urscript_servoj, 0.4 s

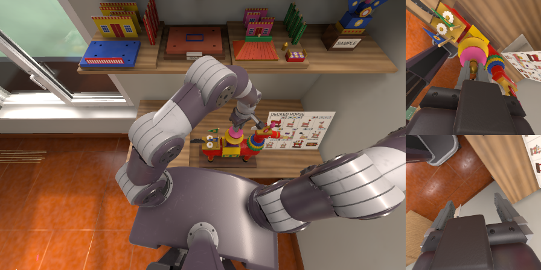R joints 57 24 45 107 10 3 -136, 217 -425 321, 2 -1 -100, 93 -36 2, 94. L joints -39 35 21 85 0 39 79, 404 -93 422, 1 0 -100, 64 -77 1, 19. Torso joints 979. Base. Camera 4 8 1075, 45 8 -89, 17 -99 0
servoj([0.9894, 0.4135, 0.7850, 1.8727, 0.1728, 0.0534, -2.3652]) # right
rq_move(0) # right
servoj([-0.6851, 0.6104, 0.3642, 1.4773, -0.0013, 0.6790, 1.3822]) # left
rq_move(204) # left
set_torso([0.979])
set_base([0.000, 0.000, 0.0000])

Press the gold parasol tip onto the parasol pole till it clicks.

servoj([0.9900, 0.4118, 0.7856, 1.8736, 0.1731, 0.0534, -2.3660]) # right
servoj([-0.6853, 0.5999, 0.3594, 1.4806, 0.0008, 0.6928, 1.3805]) # left
rq_move(254) # left
set_base([0.000, 0.000, 0.0001])
